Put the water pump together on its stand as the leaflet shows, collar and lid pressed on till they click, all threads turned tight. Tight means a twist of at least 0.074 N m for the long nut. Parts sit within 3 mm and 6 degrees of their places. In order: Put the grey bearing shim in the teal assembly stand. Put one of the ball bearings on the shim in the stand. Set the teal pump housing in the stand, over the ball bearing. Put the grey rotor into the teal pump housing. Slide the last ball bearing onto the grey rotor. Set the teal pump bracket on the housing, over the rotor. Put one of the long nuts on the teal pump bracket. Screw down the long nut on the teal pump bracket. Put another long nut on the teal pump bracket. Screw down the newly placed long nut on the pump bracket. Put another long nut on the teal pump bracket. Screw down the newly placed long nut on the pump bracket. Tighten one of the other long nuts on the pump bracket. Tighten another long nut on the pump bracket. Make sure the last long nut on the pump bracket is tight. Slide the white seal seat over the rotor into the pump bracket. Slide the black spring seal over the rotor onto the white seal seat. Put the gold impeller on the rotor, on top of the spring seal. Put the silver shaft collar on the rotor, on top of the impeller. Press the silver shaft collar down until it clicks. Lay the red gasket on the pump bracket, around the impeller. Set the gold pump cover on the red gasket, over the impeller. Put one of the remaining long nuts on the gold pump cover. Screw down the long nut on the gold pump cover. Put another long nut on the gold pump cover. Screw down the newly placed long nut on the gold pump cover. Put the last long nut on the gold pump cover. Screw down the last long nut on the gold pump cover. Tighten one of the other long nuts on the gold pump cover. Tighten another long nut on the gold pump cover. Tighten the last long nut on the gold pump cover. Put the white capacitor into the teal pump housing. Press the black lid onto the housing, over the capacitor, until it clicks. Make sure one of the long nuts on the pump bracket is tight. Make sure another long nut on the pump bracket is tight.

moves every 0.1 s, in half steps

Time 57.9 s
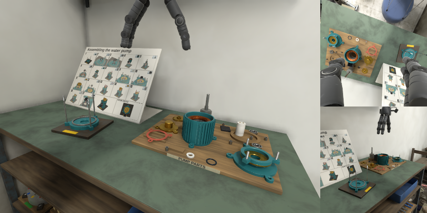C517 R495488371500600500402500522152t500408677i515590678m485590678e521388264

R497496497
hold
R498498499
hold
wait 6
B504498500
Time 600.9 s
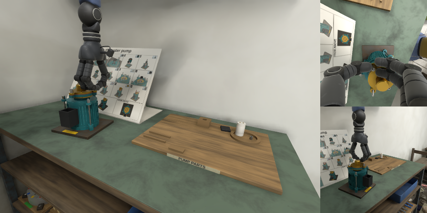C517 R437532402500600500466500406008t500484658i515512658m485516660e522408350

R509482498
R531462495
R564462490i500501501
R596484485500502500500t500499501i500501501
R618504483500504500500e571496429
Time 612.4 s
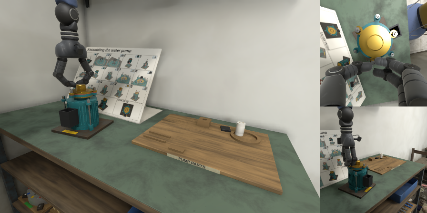C517 R413531410500600500424500435002t500486659i515511660m485508660e503410363

R504498501500600500500i500496498
R502498501500594500500e503512497
R502498501501580498500t500503498e489466509
R500498500501558498500e489450509
R498498499500528500500
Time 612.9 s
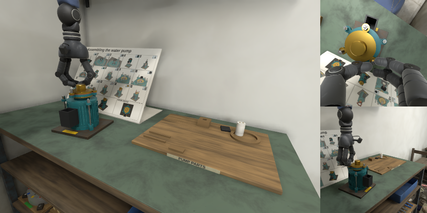C517 R415531411500600500400500507002t500485659i515511660m485508660e502407364

R496498499502508501500
hold
R496498499500500500500
Rt500502499i500498499
R496496499500498500500t500501500i500499500
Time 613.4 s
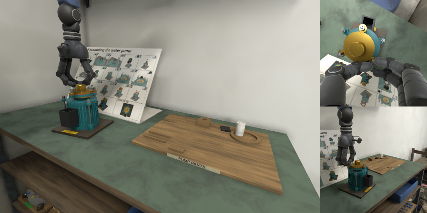C517 R415531411500600500401500511002t500485659i515511660m485508660e502407364

Rt500498500i500501500m500502500
R496498499500498500500t500497500i500503500m500503500
R497498497500488500500t500496500i500505500m500505500
R500500494500466500500t500495499i500506500m500507500
R500500492500446500500t500498499i500504500
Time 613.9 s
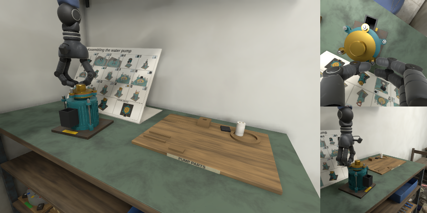C517 R415532411500600500400500498011t500481659i515515660m485513659e502406364

R501500490500430500500e498480501
R501500490500428500500t500501500
R500500492500440500500
R503504497500460500500t500501500
R512496510
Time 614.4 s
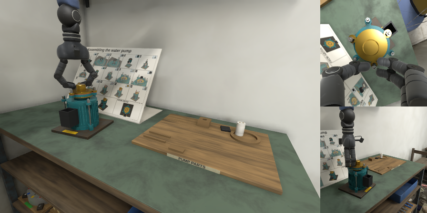C517 R415533409500600500416500446014t500481659i515517660m485517660e502402364

R508496515
R490498512
R476498510
R476496518
R486498525501500498500
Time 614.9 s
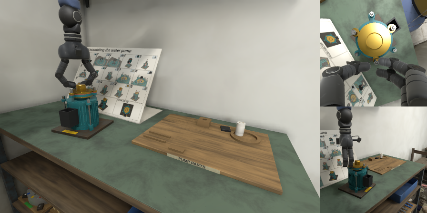C517 R414532413500600500417500444015t500481659i515520661m485517660e499402365

R500498529i500497499
R496498507i500496498
R466496459e494500505
R459496440502500501500e494502505
R489496467i500500501
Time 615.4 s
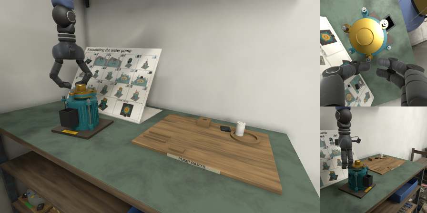C517 R409533410500600500417500444013t500481659i515516659m485517660e497402367

R518494495i500501501
R527498493
R524500482
R516498474
R510498486t500502499
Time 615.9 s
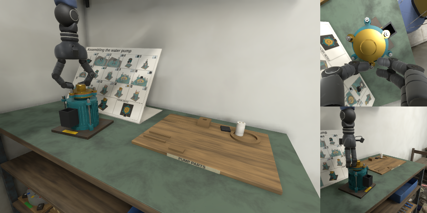C517 R414532407500600500417500444015t500479659i515517660m485517660e502401364

R516498517
R513498535t500502499
R493498525
R479498515t500500501
R478498517t500499500
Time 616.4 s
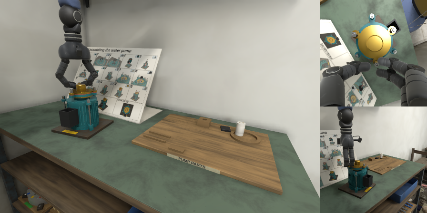C517 R415533412500600500417500444014t500481659i515519661m485517660e500402365

R489496524i500498499e482500511
R502496530e488494507
R495496509i500497498
R466498459i500497498
R459498440i500498499
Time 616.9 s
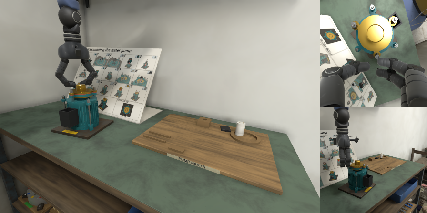C517 R411533413500600500417500444014t500481658i515517659m485517660e497402367

R489496467i500500501
R518496495
R529500494t500501500
R524500484
R514498475
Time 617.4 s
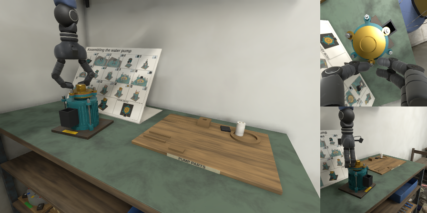C517 R413533408500600500417500444015t500479659i515517660m485517660e501402364

R506496481
R503496503t500503499
R501498517
hold
Rt500500499
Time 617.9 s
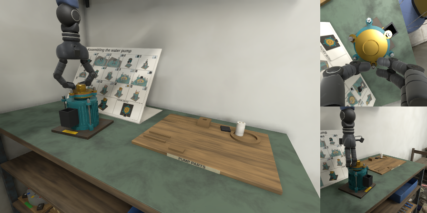C517 R415533408500600500417500444012t500482659i515517660m485517660e502402364

Rt500499500
hold
R498496499
hold
R506498508
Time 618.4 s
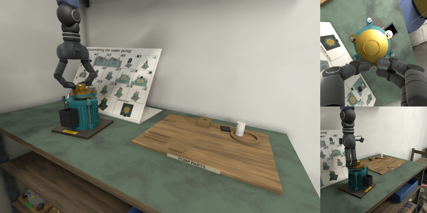C517 R415532409500600500417500444013t500481658i515517660m485517660e502402364

R514498517
R504496516
R483496509e482496511
R475496513i500499499
R479496523
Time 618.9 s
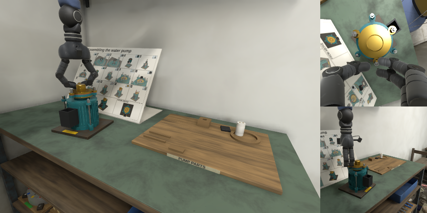C517 R415532412500600500417500444015t500481658i515520661m485517660e500401365

R493498529i500497498
R503498524i500496498
R484498485i500496498
R457496441i500497499
R469496449
